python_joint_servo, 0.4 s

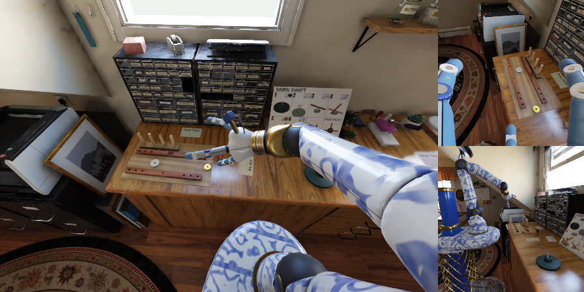R joints -20 -16 -4 139 74 56 7, 310 283 393, 10 87 -48, 84 -33 -42, 142, tips 0 -82 147, 71 41 147, -71 41 147. Torso joints 514. Base. Camera 14 171 783, 61 16 -78, 26 -97 0
arm.servo_j([-0.350, -0.280, -0.064, 2.422, 1.290, 0.981, 0.118])
arm.gripper.move(0.142)
arm.move_thumb(0.000, -0.082, 0.147)
arm.move_index(0.071, 0.041, 0.147)
arm.move_middle(-0.071, 0.041, 0.147)
torso.move(0.514)
base.move(0.000, 0.000, 0.000)

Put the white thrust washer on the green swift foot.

arm.servo_j([-0.349, -0.283, -0.066, 2.425, 1.289, 0.984, 0.117])
base.move(0.035, 0.066, 0.000)
